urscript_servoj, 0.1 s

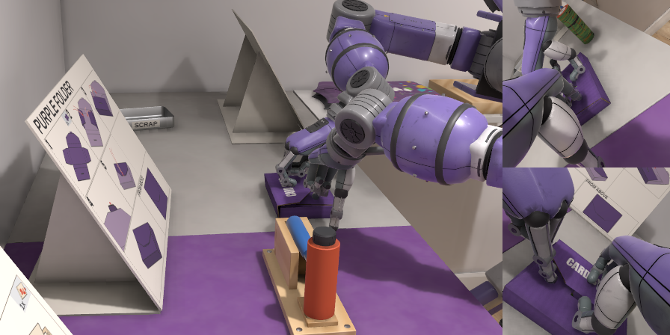R joints 138 25 -109 115 47 -73 98, 549 0 26, 13 1 -99, 99 8 13, 11, tips 17 28 106, 18 66 107, 6 43 74, -10 40 66. L joints 118 52 -82 102 107 -58 -49, 533 111 33, 17 -3 -98, 0 100 -3, 73, tips 15 13 123, 15 -108 123, 6 -43 74, -10 -40 66. Torso joints 269. Base. Camera 827 1100 481, -15 -93 -35, -99 15 3
servoj([2.4075, 0.4396, -1.9026, 2.0150, 0.8269, -1.2770, 1.7017]) # right
rq_move(225) # right
set_thumb([0.017, 0.028, 0.106]) # right
set_index([0.018, 0.066, 0.107]) # right
set_middle([0.006, 0.043, 0.074]) # right
set_ring([-0.010, 0.040, 0.066]) # right
servoj([2.0669, 0.9100, -1.4313, 1.7808, 1.8622, -1.0187, -0.8602]) # left
rq_move(60) # left
set_thumb([0.015, 0.013, 0.123]) # left
set_index([0.015, -0.108, 0.123]) # left
set_middle([0.006, -0.043, 0.074]) # left
set_ring([-0.010, -0.040, 0.066]) # left
set_torso([0.269])
set_base([0.000, 0.000, 0.0000])

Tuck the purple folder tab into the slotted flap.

servoj([2.4108, 0.4411, -1.8872, 1.9736, 0.9233, -1.2569, 1.6315]) # right
set_index([0.017, 0.066, 0.108]) # right
set_middle([0.006, 0.043, 0.075]) # right
servoj([2.0692, 0.9038, -1.4376, 1.7762, 1.8522, -1.0230, -0.8535]) # left
rq_move(64) # left
set_index([0.015, -0.109, 0.121]) # left
set_ring([-0.010, -0.041, 0.066]) # left
set_base([0.000, 0.000, -0.0001])
